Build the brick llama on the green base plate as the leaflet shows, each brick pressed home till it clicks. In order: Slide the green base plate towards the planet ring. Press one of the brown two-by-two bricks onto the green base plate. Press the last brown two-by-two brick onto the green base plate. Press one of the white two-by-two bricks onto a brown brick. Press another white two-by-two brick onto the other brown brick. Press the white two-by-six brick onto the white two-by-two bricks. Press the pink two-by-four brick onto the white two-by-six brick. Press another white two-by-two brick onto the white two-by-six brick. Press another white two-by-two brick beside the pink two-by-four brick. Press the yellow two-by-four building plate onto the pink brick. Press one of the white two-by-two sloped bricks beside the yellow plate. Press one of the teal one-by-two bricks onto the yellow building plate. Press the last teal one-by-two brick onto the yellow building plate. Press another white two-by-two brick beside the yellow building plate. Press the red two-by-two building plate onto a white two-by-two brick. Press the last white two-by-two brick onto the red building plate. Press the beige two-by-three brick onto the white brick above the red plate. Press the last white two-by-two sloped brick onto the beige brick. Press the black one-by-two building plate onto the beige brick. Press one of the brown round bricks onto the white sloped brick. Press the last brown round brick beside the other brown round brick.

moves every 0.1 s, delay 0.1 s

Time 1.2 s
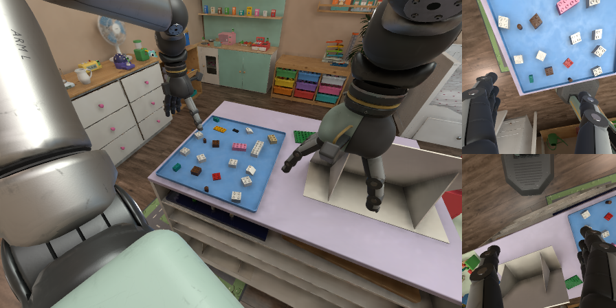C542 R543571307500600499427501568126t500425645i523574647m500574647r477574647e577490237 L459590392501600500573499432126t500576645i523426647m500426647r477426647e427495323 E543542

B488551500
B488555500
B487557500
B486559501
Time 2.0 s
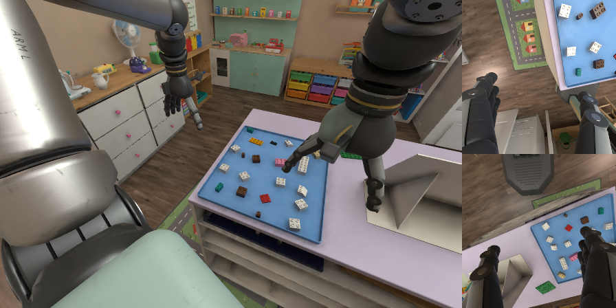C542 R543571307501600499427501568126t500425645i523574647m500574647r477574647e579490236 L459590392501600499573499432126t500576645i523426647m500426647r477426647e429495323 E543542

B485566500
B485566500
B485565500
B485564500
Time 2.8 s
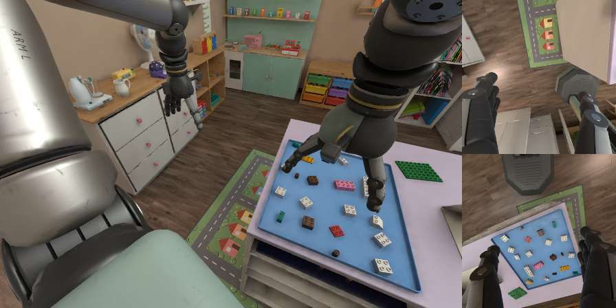C542 R543571307501600499427501568126t500425645i523574647m500574647r477574647e579490236 L459590392501600499573499432126t500576645i523426647m500426647r477426647e429495322 E543542

B488555500
B488553501
B488550501
B489547500
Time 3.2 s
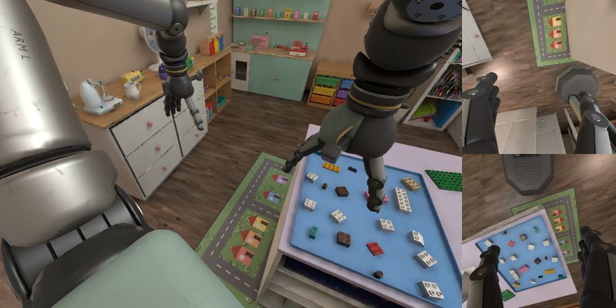C542 R543571307501600499427501568126t500425645i523574647m500574647r477574647e578490236 L459590392501600499573499432126t500576645i523426647m500426647r477426647e428495323 E543542

B490543500
B491539500
B492535500
B493531500
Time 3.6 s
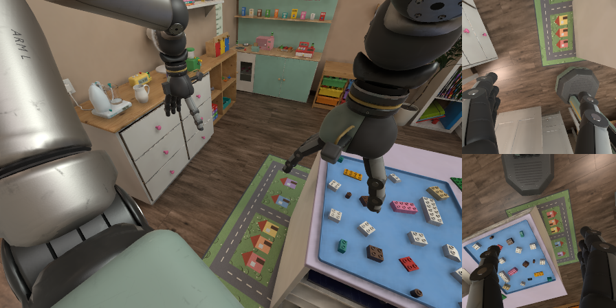C542 R543571307501600499427501568126t500425645i523574647m500574647r477574647e576490238 L459590392501600499573499432126t500576645i523426647m500426647r477426647e426495324 E543542

B495526500
B496521500
B496517500
B497512500
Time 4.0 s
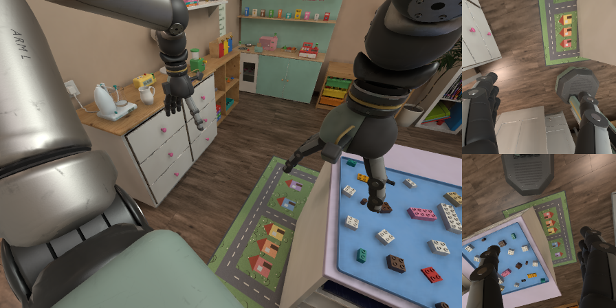C542 R543571307501600499427501568126t500425645i523574647m500574647r477574647e577490237 L459590392501600499573499432126t500576645i523426647m500426647r477426647e427495324 E543542

B498507500
B500504500
B503506500
B507515500
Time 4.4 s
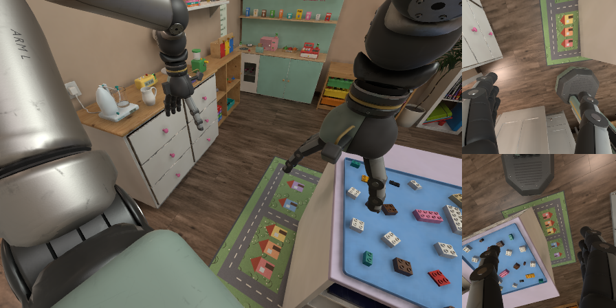C542 R543571307501600499427501568126t500425645i523574647m500574647r477574647e576490238 L459589392501600500573499432126t500576645i523426647m500426647r477426647e426495325 E543542

B512525500
B516535500
B520543500
B523549500
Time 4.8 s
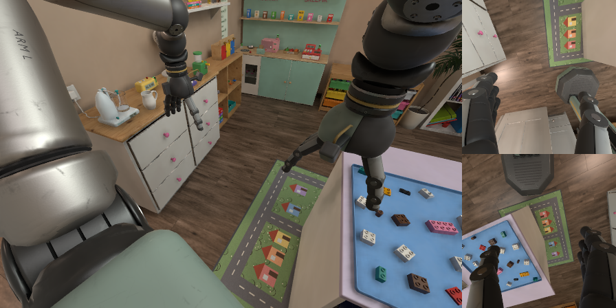C542 R543571308500600499427501568126t500425645i523574647m500574647r477574647e576490237 L459590393501600500573499432126t500576645i523426647m500426647r477426647e427495323 E543542

B526554500
B527556500
B528557500
B527557500
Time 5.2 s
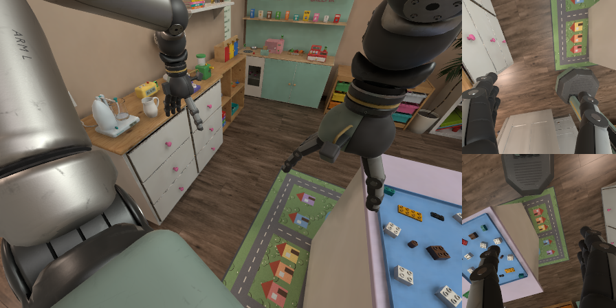C542 R543571307501600499427501568126t500425645i523574647m500574647r477574647e575490238 L459590392501600499573499432126t500576645i523426647m500426647r477426647e426495324 E543542

B526555500
B524551500
B522545500
B518538499
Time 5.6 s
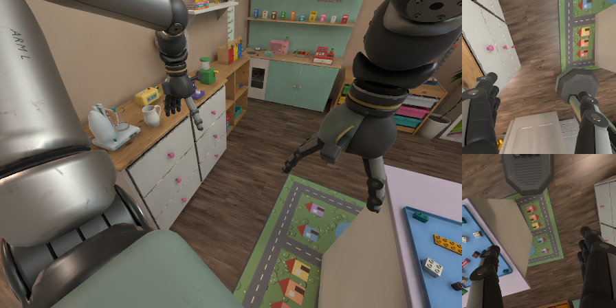C542 R543571307501600499427501568126t500425645i523574647m500574647r477574647e577490234 L459590392501600499573499432126t500576645i523426647m500426647r477426647e427495321 E543542

B514531500
B510521500
R500499497 B506511500
hold
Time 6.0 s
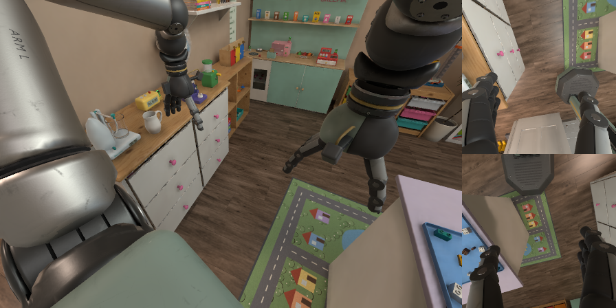C542 R543571306501600499427501568126t500425645i523574647m500574647r477574647e577490236 L459590391501600499573499432126t500576645i523426647m500426647r477426647e426495322 E543542

hold
hold
hold
hold
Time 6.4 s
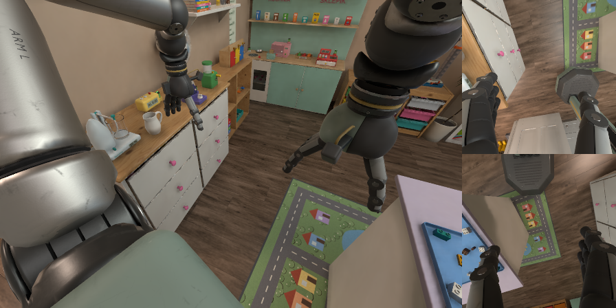C542 R543571307500600499427501568126t500425645i523574647m500574647r477574647e576490238 L459589392501600500573499432126t500576645i523426647m500426647r477426647e425495325 E543542

hold
hold
hold
E498500
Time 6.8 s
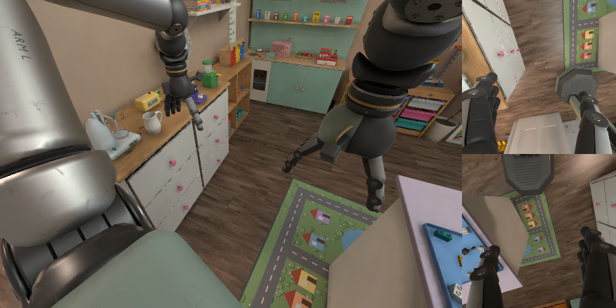C542 R543571307501600499427501568126t500425645i523574647m500574647r477574647e576490238 L459590392501600499573499432126t500576645i523426647m500426647r477426647e426495324 E543542

E485500
E460501
E428501
E397502
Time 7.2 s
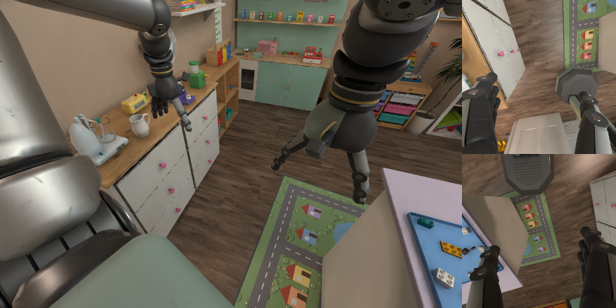C542 R535571311501600499421501561126t500425645i523574647m500574647r477574647e574490245 L444590388501600500579499439126t500576645i523426647m500426647r477426647e417495317 E537542

L500499498 E372502
E356503
E351503
E355503
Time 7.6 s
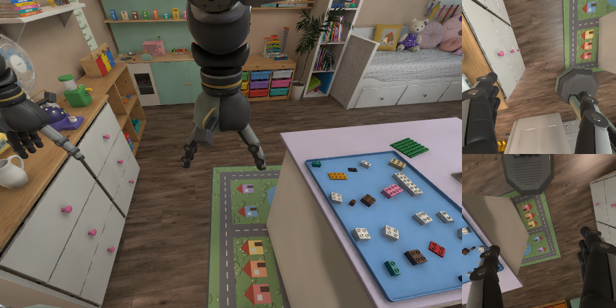C543 R480571318501600500400501502126t500425645i523574647m500574647r477574647e550490288 L361590325501600500600499498126t500576645i523426647m500426647r477426647e381495252 E501543

E370502
E394502
E426501
hold
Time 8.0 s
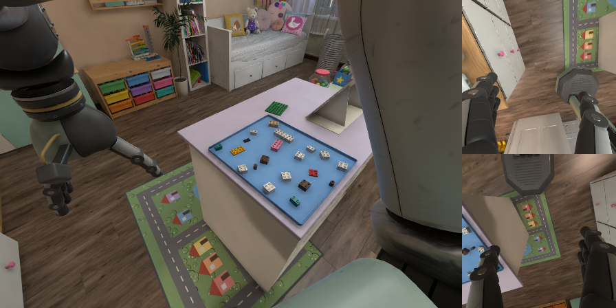C543 R440571299501600500412501453126t500425645i523574647m500574647r477574647e516490307 L332590247501600501589499546126t500576645i523426647m500426647r477426647e385495194 E472543

hold
hold
hold
hold
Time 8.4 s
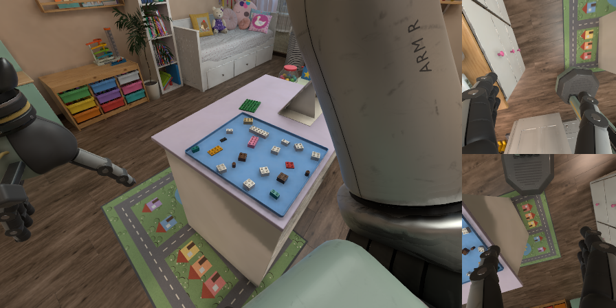C543 R436571295501600500415501448126t500425645i523574647m500574647r477574647e511490308 L331590237501600501585499552126t500576645i523426647m500426647r477426647e388495187 E468543

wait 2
B501500500
B504502499
B510504497
B516506495
B522508493
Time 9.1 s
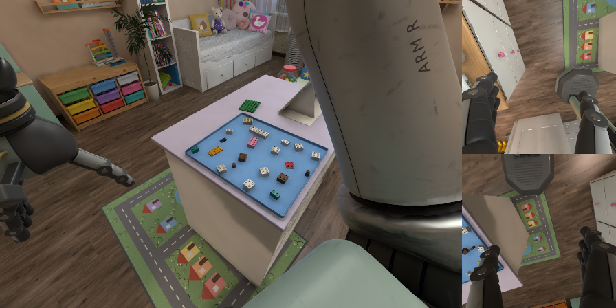C543 R435571296501600501415501448126t500425645i523574647m500574647r477574647e509490309 L331589237500600501585499552126t500576645i523426647m500426647r477426647e386495189 E468543

B528511492
B533513491
B538514489
B542516487
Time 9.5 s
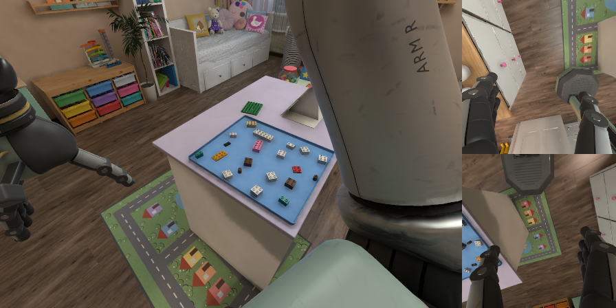C543 R435571296501600500415501448126t500425645i523574647m500574647r477574647e509490310 L331590237501600501585499552126t500576645i523426647m500426647r477426647e385495189 E468543

B546517486
B550518485
B554520484
B556521483
